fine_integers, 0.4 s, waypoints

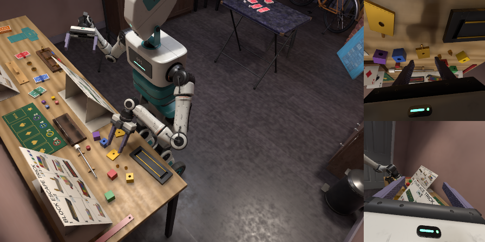R 339 -266 370, 57 82 -7, 82 -56 13, 128. L 456 179 62, 57 13 -81, -22 98 0, 70. Base. Camera 776 916 1192, -48 -44 -76, -74 67 8
33881,-26629,37033,-16820,-10180,-16782,12800,45590,17918,6188,-2728,25040,914,6993,0,0,0

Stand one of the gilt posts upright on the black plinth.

33852,-26646,37023,-16820,-10178,-16781,12800,46481,18063,1813,-2727,25054,882,6993,16,12,2
